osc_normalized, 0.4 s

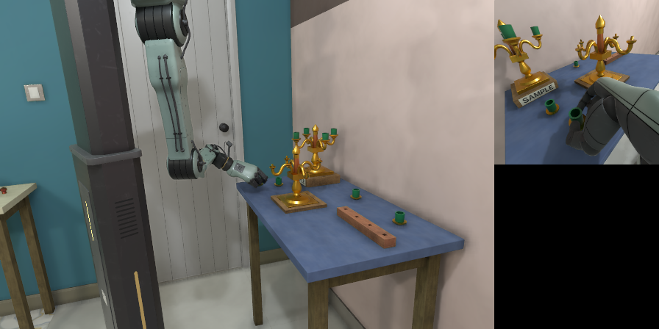R 553 206 41, 68 14 -72, 20 -98 0, 11, tips 22 34 129, 23 76 131, 8 52 78, -13 50 70. Base. Camera -294 -857 470, 58 78 -25, 80 -60 -5

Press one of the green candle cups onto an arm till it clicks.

[-0.019, -0.313, 0.391, -0.025, 0.027, -0.133, 1.00, -0.003, -0.030, 0.016, -0.007, 0.028, 0.016, 0.000, 0.011, -0.014, 0.000, 0.004, -0.011, 0.000, 0.000, 0.000]
